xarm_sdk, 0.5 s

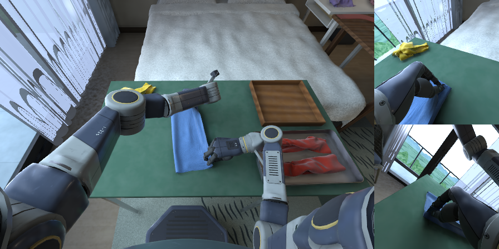R 316 -87 835, -4 50 -86, -8 86 50, 0, tips 14 38 125, 25 48 125, 6 52 127, -10 43 56, -22 42 51. L 622 -24 832, 29 -16 -94, -49 -87 0, 0, tips 17 -38 125, 17 -51 126, 6 -45 62, -10 -43 56, -22 -42 51. Base. Head 0 57. Camera 72 -1 1452, 56 0 -83, 0 -100 0
right.set_servo_cartesian([316.5, -87.0, 834.7, 149.8, -0.1, -175.0])
right.set_gripper_position(0)
right.move_thumb(14.2, 37.7, 125.3)
right.move_index(25.3, 47.9, 124.9)
right.move_middle(6.4, 52.3, 126.7)
right.move_ring(-10.5, 42.8, 56.0)
right.move_little(-21.9, 41.7, 51.0)
left.set_servo_cartesian([622.3, -23.6, 831.9, -180.0, -19.3, -29.2])
left.set_gripper_position(0)
left.move_thumb(16.7, -38.3, 125.3)
left.move_index(16.7, -51.2, 125.6)
left.move_middle(6.4, -45.3, 62.5)
left.move_ring(-9.7, -42.7, 56.0)
left.move_little(-21.8, -41.6, 51.2)
base.move(0.0, 0.0, 0.0)
head.move(-0.1, 57.2)

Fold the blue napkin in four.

right.set_servo_cartesian([316.7, -87.6, 826.7, 151.8, 0.2, -174.8])
right.set_gripper_position(4)
right.move_thumb(18.6, 67.5, 111.6)
right.move_index(19.2, 35.2, 118.7)
right.move_middle(4.8, 37.0, 117.7)
right.move_ring(-10.6, 42.5, 56.0)
right.move_little(-21.2, 41.0, 51.2)
left.set_servo_cartesian([623.0, -26.1, 822.3, -180.2, -17.4, -28.1])
left.move_thumb(17.7, -64.4, 114.2)
left.move_index(21.4, -26.7, 113.9)
left.move_middle(6.4, -44.6, 62.7)
left.move_ring(-9.8, -42.9, 55.8)
left.move_little(-21.5, -41.6, 51.2)
